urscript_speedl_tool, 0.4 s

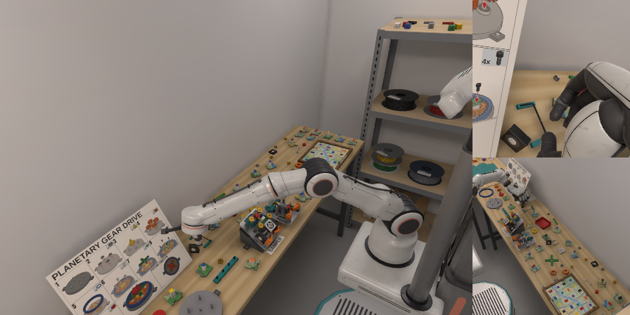R -224 925 869, -1 99 11, -10 -11 99, 9, tips 24 45 154, 25 88 156, 9 61 105, -14 57 94, -30 55 85. Base. Camera 1004, -4 54 84, 100 8 0

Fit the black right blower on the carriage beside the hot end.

speedl(in_tool([0.013, -0.009, 0.000, 0.00, -0.01, -0.05]), a=5)
rq_move(239)
set_thumb([0.000, 0.000, 0.000])
set_index([0.000, 0.000, 0.000])
set_middle([0.000, 0.000, 0.000])
set_ring([0.000, 0.000, 0.000])
set_little([0.000, 0.000, 0.000])
set_base([0.000, 0.000, 0.000])
